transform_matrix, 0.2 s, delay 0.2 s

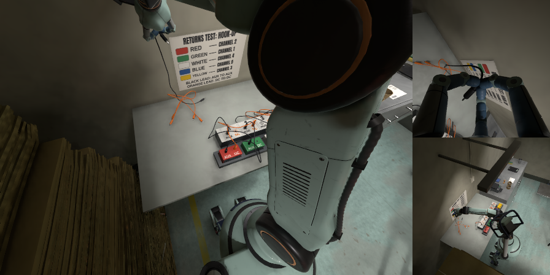R 638 170 1296, 72 -4 -69, 41 -78 47, 0, tips 0 -11 133, 3 3 133, -8 4 132. Base. Camera 39 189 1503, 51 -17 -85, -31 -95 0
matrix: 0.557 0.409 0.722 0.638 0.625 -0.780 -0.040 0.170 0.547 0.474 -0.690 1.296; gripper: 0.000; thumb: 0.000 -0.011 0.133; index: 0.003 0.003 0.133; middle: -0.008 0.004 0.132
base: 0.000 0.000 0.000

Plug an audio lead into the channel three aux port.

matrix: 0.340 0.415 0.844 0.641 0.795 -0.607 -0.021 0.164 0.503 0.678 -0.536 1.375; thumb: 0.000 -0.001 0.126; index: -0.011 -0.006 0.121; middle: 0.004 -0.003 0.122
